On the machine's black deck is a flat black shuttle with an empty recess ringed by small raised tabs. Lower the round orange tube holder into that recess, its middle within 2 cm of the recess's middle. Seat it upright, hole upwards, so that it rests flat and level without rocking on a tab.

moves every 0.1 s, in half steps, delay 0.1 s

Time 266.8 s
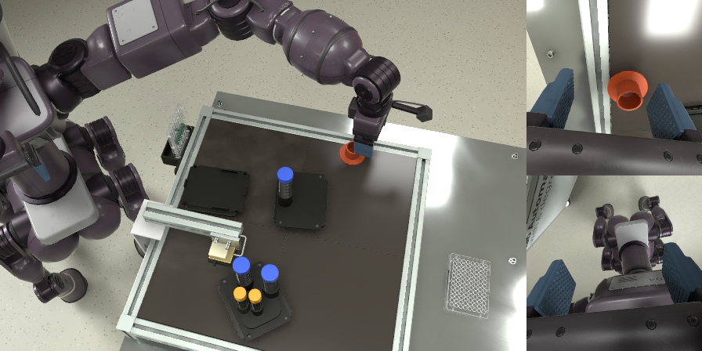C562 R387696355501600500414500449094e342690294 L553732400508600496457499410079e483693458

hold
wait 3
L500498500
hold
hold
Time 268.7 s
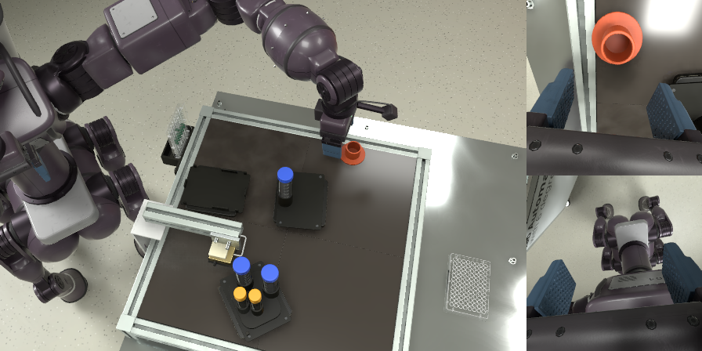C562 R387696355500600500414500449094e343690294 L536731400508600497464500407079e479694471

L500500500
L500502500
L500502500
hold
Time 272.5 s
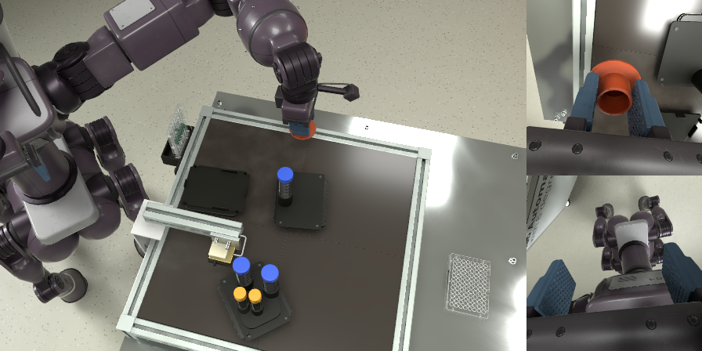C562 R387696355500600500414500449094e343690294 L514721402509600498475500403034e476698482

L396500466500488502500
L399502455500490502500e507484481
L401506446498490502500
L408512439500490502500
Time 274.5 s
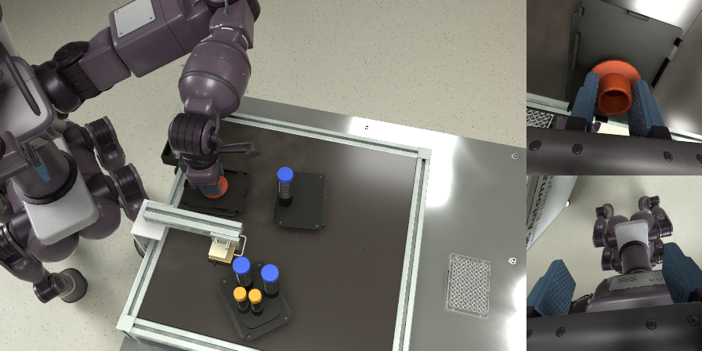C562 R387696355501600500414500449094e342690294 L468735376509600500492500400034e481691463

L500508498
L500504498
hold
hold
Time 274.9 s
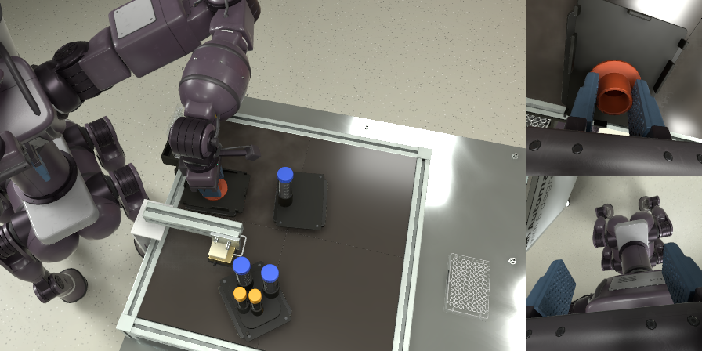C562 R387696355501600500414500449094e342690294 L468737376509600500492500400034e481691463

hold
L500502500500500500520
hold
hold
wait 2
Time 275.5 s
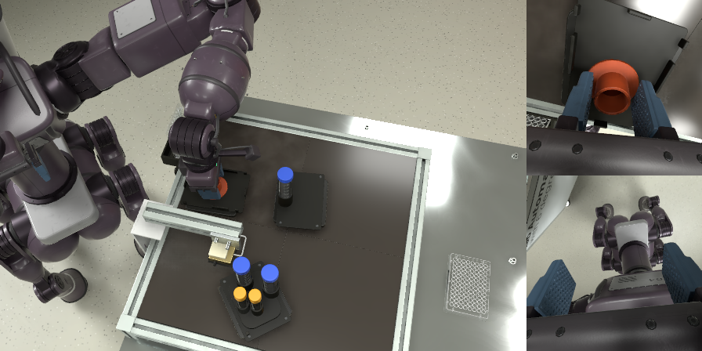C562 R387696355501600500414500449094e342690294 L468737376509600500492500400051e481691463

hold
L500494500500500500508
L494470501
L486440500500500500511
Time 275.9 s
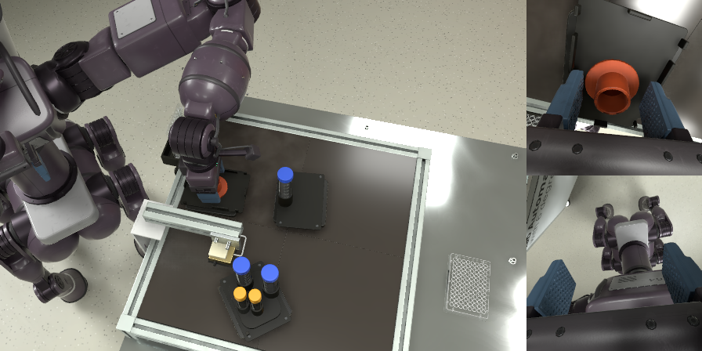C562 R387696355501600500414500449094e342690294 L468736376509600500492501400062e481691463

L468422502
L454420502500500500507
L445432502
L447448501
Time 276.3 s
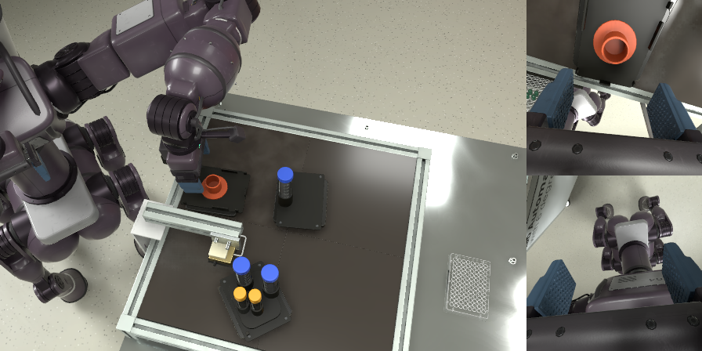C562 R387696355501600500414500449094e342690294 L460720377509600499492500400080e481689461

L468470502
hold
L500500500500500502500
hold
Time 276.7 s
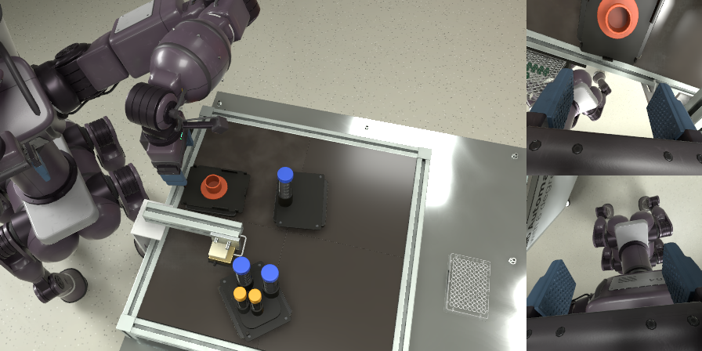C562 R387696355500600500414500449094e342690294 L455714377509600500492500400080e481687458

hold
hold
hold
hold
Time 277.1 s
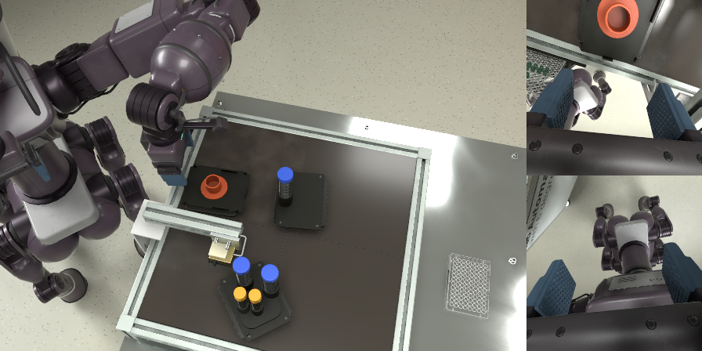C562 R387696355501600500414500449094e342690294 L455714377509600500492500400080e481687458

hold
hold
hold
hold
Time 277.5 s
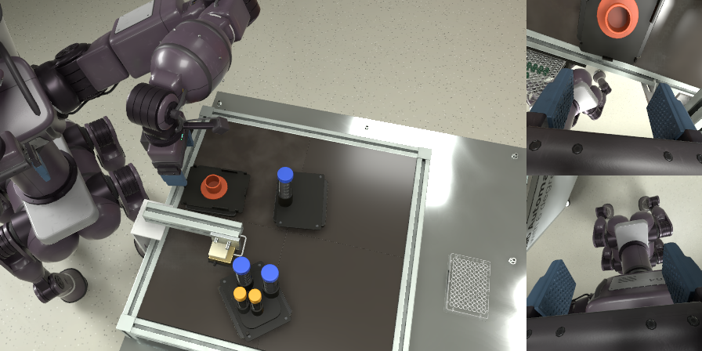C562 R387696355501600500414500449094e342690294 L455715377509600500492500400080e481687458

done
